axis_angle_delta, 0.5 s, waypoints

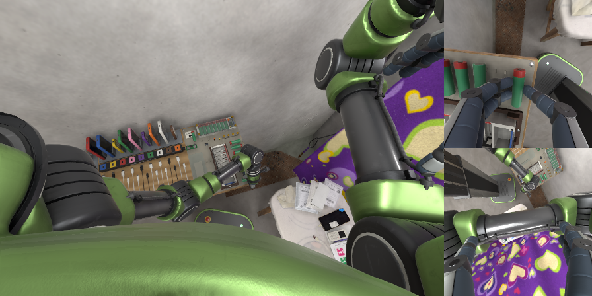R 271 -207 1622, 0 0 -100, 100 0 0, 126, tips 0 -75 146, 12 74 147, -12 74 147. L 358 -83 872, 10 5 -99, -89 -43 -12, 15, tips 0 16 145, 12 -16 146, -12 -16 147. Base. Head 10 66. Camera 93 9 1814, 40 7 -91, 17 -99 0

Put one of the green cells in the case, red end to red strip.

right position: 0.0 0.0 0.0; rotation: -0.90 0.45 0.00 0.1
left position: 0.6 0.7 2.2; rotation: 0.30 -0.95 -0.01 0.4; gripper: 0.0; thumb: 0.0 -0.8 -0.3; index: 0.0 0.6 -0.2; middle: 0.0 0.7 -0.3
base: 0.0 0.0 0.0
head: -0.1 -0.1
